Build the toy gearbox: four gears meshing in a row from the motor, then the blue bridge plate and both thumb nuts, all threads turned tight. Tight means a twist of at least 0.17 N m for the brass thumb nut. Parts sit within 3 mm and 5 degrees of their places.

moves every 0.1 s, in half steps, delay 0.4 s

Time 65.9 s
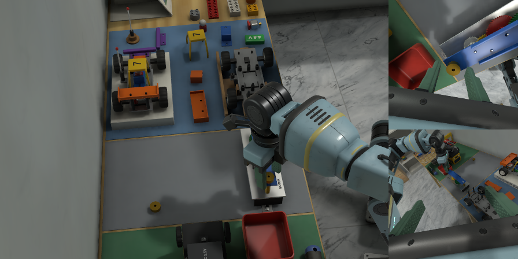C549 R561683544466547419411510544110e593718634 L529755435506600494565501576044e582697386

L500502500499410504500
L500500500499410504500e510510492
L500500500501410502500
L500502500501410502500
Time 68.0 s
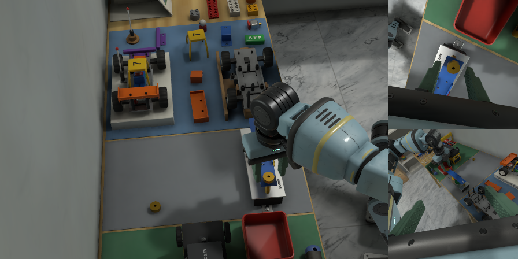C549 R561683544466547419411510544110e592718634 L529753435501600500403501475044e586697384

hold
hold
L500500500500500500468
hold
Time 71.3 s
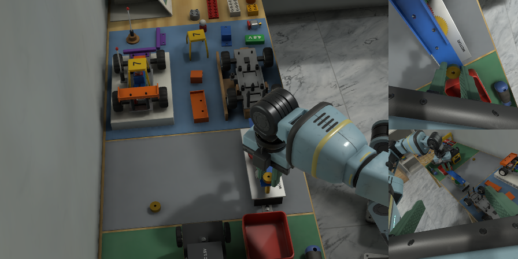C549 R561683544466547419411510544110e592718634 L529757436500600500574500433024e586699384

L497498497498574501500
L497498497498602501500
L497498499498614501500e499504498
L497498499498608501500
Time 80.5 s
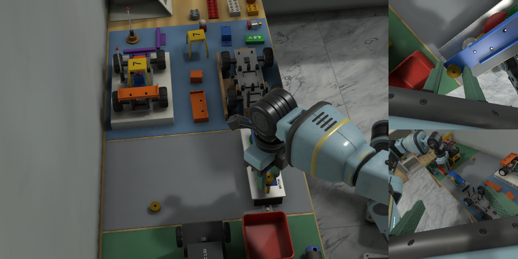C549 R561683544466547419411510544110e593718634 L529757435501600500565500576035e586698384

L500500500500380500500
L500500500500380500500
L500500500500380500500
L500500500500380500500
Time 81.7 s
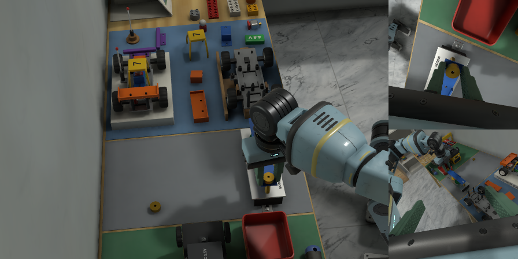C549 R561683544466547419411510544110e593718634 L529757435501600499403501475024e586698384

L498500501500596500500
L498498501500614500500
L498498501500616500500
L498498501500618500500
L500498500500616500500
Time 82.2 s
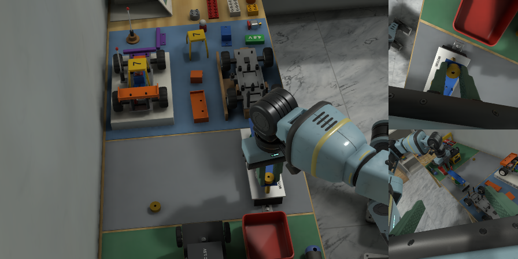C549 R561683544466547419411510544110e593718634 L529757435501600499401501486023e585698384

L500498500500616500500e498506501
L500498500500616500500
L500498500500616500500
L500498500500616500500
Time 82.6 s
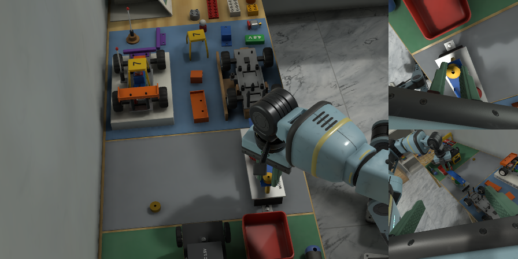C549 R561683544466547419411510544110e593718634 L529757436500600499424501565023e586697384

L499498498500616500500
L499498498498616501500
L499498498498614501500e498502501
L499498498497614499500
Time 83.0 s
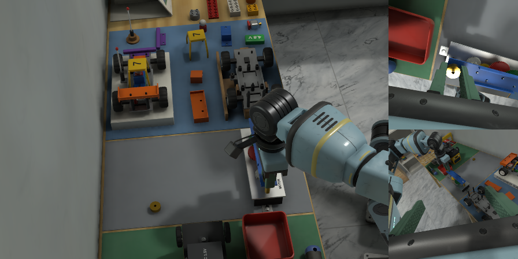C549 R561683544466547419411510544110e593718634 L529757436500600500499500600023e586698384

L499498498497616499500
L499498498500616500500
L499498498500616500500e501508497
L499498496500616500500
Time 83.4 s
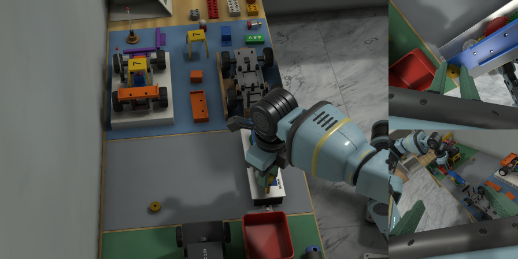C549 R561683544466547419411510544110e593718634 L529757436500600500575500566023e586697384

L499498496500616500500
L499498498498616501500
L497498499498616501500
L499498498498616501500
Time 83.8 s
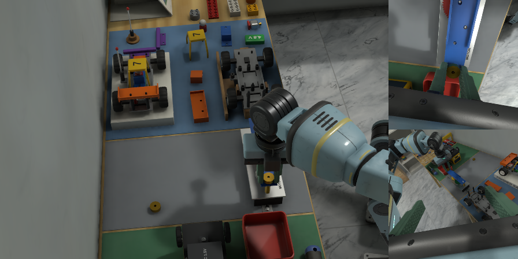C549 R561683544466547419411510544110e593718634 L529757436500600500599500487023e586698384

L499498498498614501500
L499498498497614499500e496504501
L499498498497612499500
L499498498498578501500
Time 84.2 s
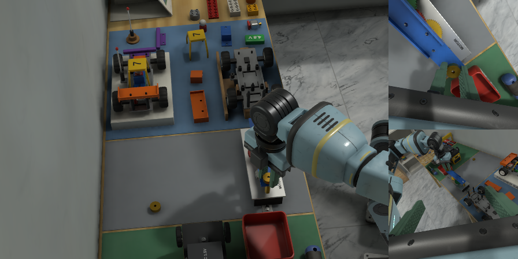C549 R561683544466547419411510544110e593718634 L529757436500600500555500417022e586698384

L499498498498532501500
hold
L497498499500500500500
hold
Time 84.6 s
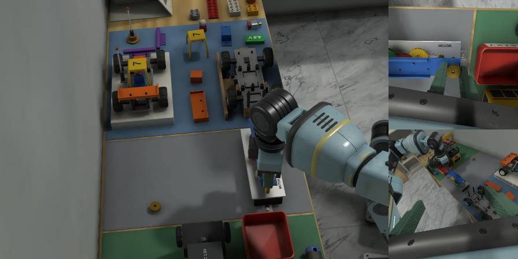C549 R561683544466547419411510544110e593718634 L529757436501600500475500403022e586698384

hold
L500500500500500500500
hold
hold
hold
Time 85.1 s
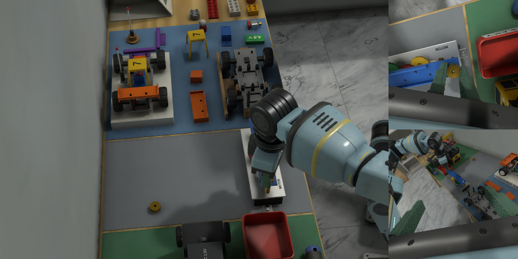C549 R561683544466547419411510544110e592718634 L529757436501600500461500408022e586698384

L500500500500498500513
L499500498500494500500
L499498498500480500500
L499498498500442500500
L500500500500404500500
L500500500500384500500
L500500500500380500500
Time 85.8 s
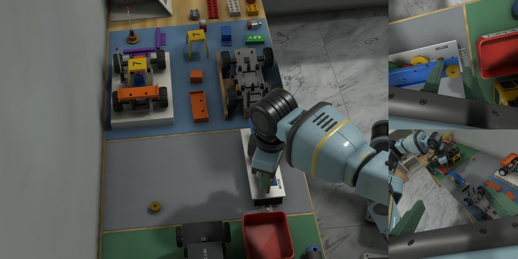C549 R561683544466547419411510544110e592718634 L529757435501600500464500407035e586698384

L500500500501380502500
L501500502501380502500e498506501
L500500500500380500500
L500500500500380500500
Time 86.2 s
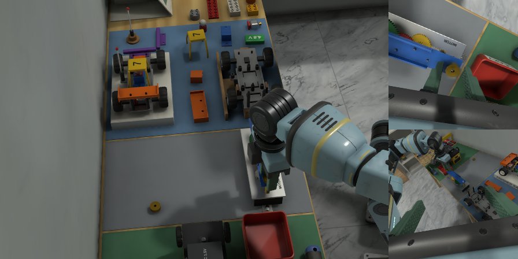C549 R561683544466547419411510544110e592718634 L529757435501600500522500403035e586698384

L498498501500380500500
L500500500500380500500
L500500500501380502500
L500500500501380502500e501506497
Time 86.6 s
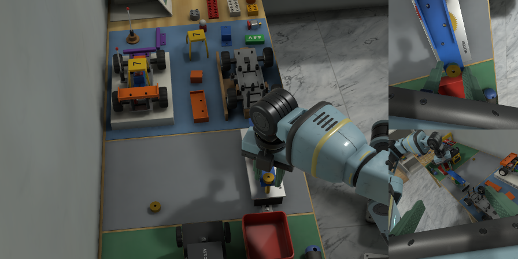C549 R561683544466547419411510544110e592718634 L529757435500600499594499466035e586698384

L500500500500380500500
L502502499500378500500
L500500500501380502500
L500500500501380502500
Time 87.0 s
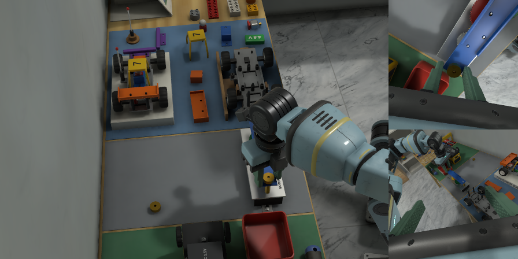C549 R561683544466547419411510544110e592718634 L529757436500600499586500551035e585697384

L500500500500380500500
L500500500500380500500e498502501
L500500500501380502500
L500500500501380502500
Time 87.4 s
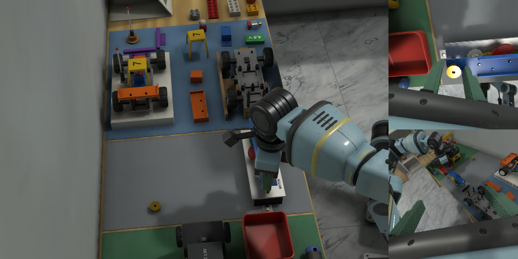C549 R561683544466547419411510544110e593718634 L529757435500600499515501599035e586697384

L500500500502380499500
L500500500502380499500e498502501
L500500500500380500500
L500500500500388500477
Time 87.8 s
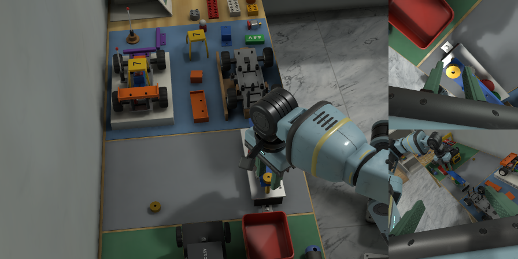C549 R561683544466547419411510544110e593718634 L529757435500600499433501574035e586697384

L500500500500428500500
L500500500500472500500
hold
hold
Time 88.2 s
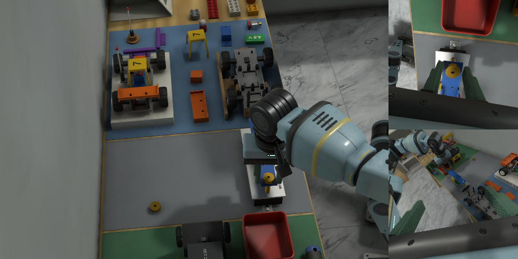C549 R561683544466547419411510544110e593718634 L529757435500600500400500495035e586697384

hold
L498500501500548500500
L498500501500596500500
L498500501500616500500e498504501
L498500501500616500500
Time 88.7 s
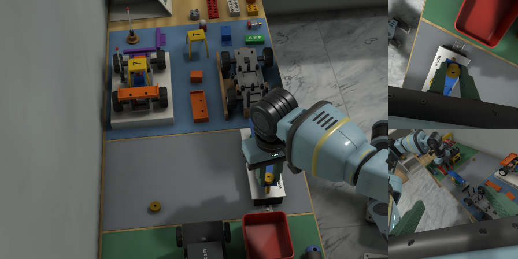C549 R561683544466547419411510544110e593718634 L529757435501600499404500473023e586697384

L498500501500616500500
L500500500500616500500
L500500500500616500500
L500500500498616501500e498504501
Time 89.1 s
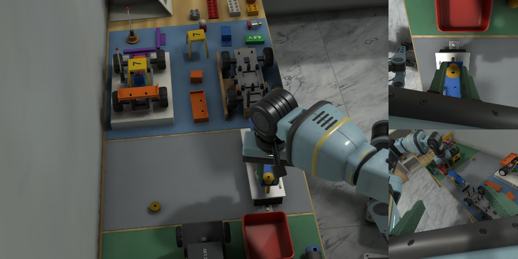C549 R561683544466547419411510544110e593718634 L529757435501600500404501527023e586697384

L500500500498616501500
L499500498500616500500
L499500498499616498500
L499500498497616499500
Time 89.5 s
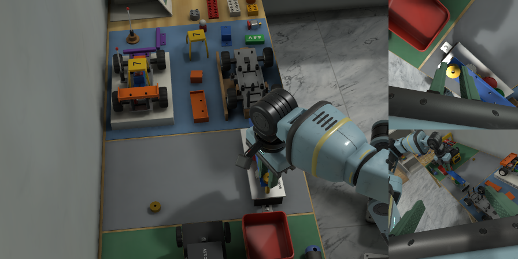C549 R561683544466547419411510544110e593718634 L529757436500600500458500591023e586697384

L499498498498616501500e501506497
L499498498500614500500
L499498498500614500500
L499498498500616500500
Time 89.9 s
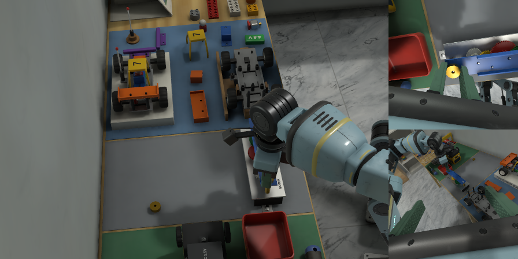C549 R561683544466547419411510544110e592718634 L529757436500600500541500591023e586697384

L499498496498616501500
L499498496498616501500
L499498496498616501500e498504501
L497498497498616501500
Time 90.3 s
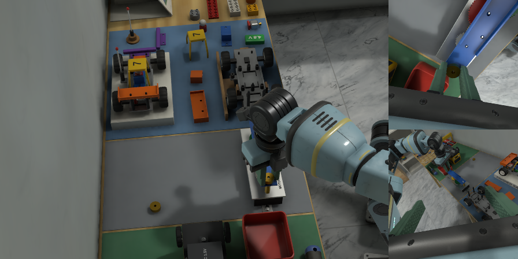C549 R561683544466547419411510544110e592718634 L529757436501600500595500530023e586698384

L497498497500614500500
L497498497498614501500
L497498497498616501500
L497498497498616501500e498502501
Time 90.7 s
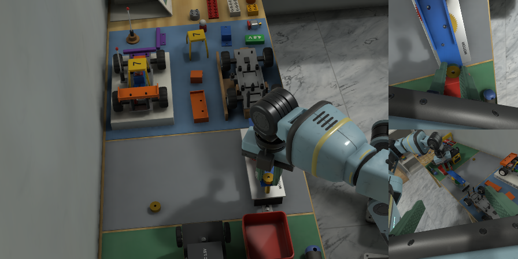C549 R561683544466547419411510544110e593718634 L529757436500600500585500447023e586698384

L497498499498612501500
L497498499498578501500
hold
L497498499500506500500
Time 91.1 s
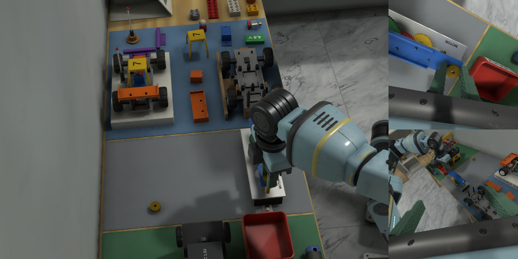C549 R561683544466547419411510544110e593718634 L529757436501600500516500401023e586697384

hold
hold
L497498499501494502512
L497498499501480502500
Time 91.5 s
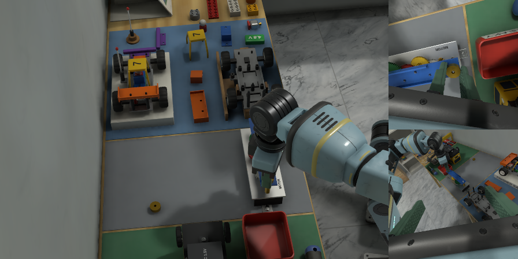C549 R561683544466547419411510544110e593718634 L529757436501600500462500408023e586698384

L497498499500442500500
L500500500500402500500
L500500500500382500500e498504501
L500500500500380500500
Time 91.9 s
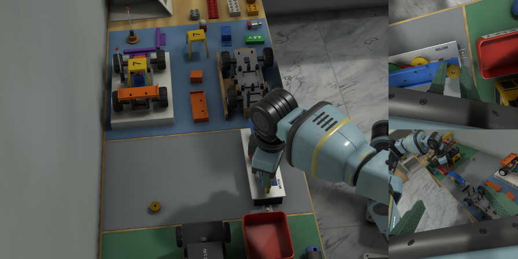C549 R561683544466547419411510544110e593718634 L529757436501600500462500407027e586698384

L500502500500380500500
L500500500501380502500
L500500500501380502500
L500500500500380500500e499506498
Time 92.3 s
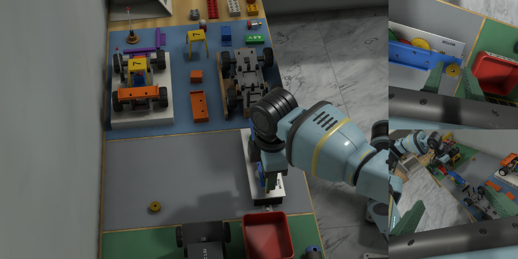C549 R561683544466547419411510544110e592718634 L529757435500600500512500401035e586698384

L500500500502380499500
L500502500500380500500
L500500500501380502500
L501498502501380502500
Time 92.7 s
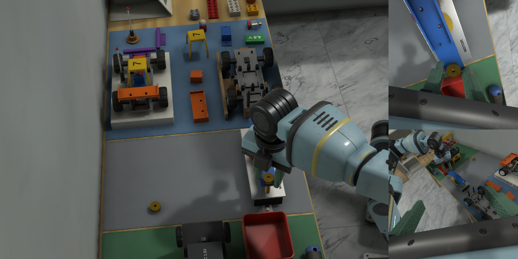C549 R561683544466547419411510544110e592718634 L529757435500600499590500456035e586697384

L500500500500380500500
L500500500500380500500
L500500500500380500500e498502501
L500500500501380502500
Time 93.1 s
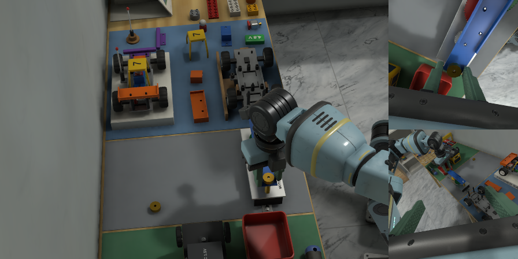C549 R561683544466547419411510544110e592718634 L529757435500600499591500541035e586698384

L500500500501380502500
L500500500500380500500
L500500500502380499500
L500500500500380500500e501504497
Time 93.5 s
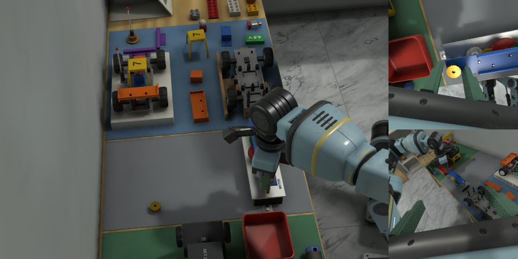C549 R561683544466547419411510544110e592718634 L529757436500600499525501597035e585697384

L500500500500380500500
L500500500500380500500
L500500500501380502500
L500500500500388500477
